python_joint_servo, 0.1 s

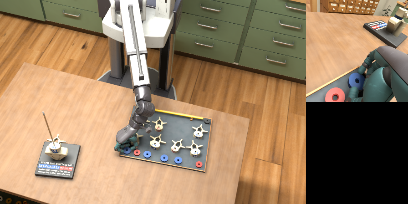R joints -26 79 139 -40 -60 101, 727 224 10, 27 19 -94, 59 -81 1, 13, tips 18 24 104, 18 69 105, 6 36 87, -8 32 79, -18 32 70. Torso joints 630. Base. Camera 1570 564 1615, -58 -15 -80, -29 96 3
arm.servo_j([-0.455, 1.383, 0.139, -0.690, -1.049, 1.756])
arm.gripper.move(0.013)
arm.move_thumb(0.018, 0.024, 0.104)
arm.move_index(0.018, 0.069, 0.105)
arm.move_middle(0.006, 0.036, 0.087)
arm.move_ring(-0.008, 0.032, 0.079)
arm.move_little(-0.018, 0.032, 0.070)
torso.move(0.630)
base.move(0.000, 0.000, 0.000)

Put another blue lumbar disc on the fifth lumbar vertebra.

arm.gripper.move(0.011)
arm.move_thumb(0.016, 0.026, 0.104)
arm.move_index(0.018, 0.067, 0.104)
arm.move_middle(0.006, 0.035, 0.084)
arm.move_ring(-0.008, 0.031, 0.075)
arm.move_little(-0.017, 0.032, 0.068)
